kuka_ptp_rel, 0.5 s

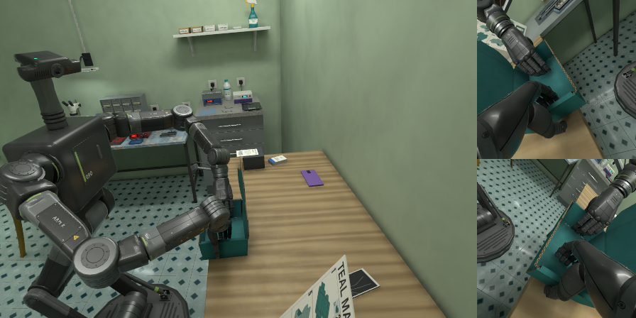R joints 62 30 -65 75 89 -76 -60, 496 -115 872, 2 -12 -99, -13 98 -12, 64, tips 15 8 124, 21 91 125, 4 84 125, -12 82 122, -27 84 109. L joints 86 33 -107 85 111 -43 -42, 482 78 876, -1 7 -100, -13 99 7, 41, tips 15 -19 125, 21 -75 126, 4 -75 126, -12 -75 122, -27 -77 109. Torso joints 331. Base. Camera 670 -816 1548, -10 89 -44, 99 7 -8

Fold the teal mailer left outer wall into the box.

R: PTP_REL {A1 0.05, A2 0.04, A3 0.03, A4 0.07, A5 0.03, A6 -0.05, A7 0.04}
R: GRIP(62.4)
L: PTP_REL {A1 -0.94, A2 1.02, A3 0.34, A4 -0.56, A5 3.12, A6 1.52, A7 -4.01}
L: GRIP(0.4)
L: SET_thumb({thumb_x 3.4, thumb_y -35.0, thumb_z -12.1})
L: SET_index({index_x -0.9, index_y 18.6, index_z -5.5})
L: SET_middle({middle_x -0.2, middle_y 9.5, middle_z -3.3})
L: SET_ring({ring_x 0.0, ring_y 8.5, ring_z -0.9})
L: SET_little({little_x 0.0, little_y 5.9, little_z 0.0})
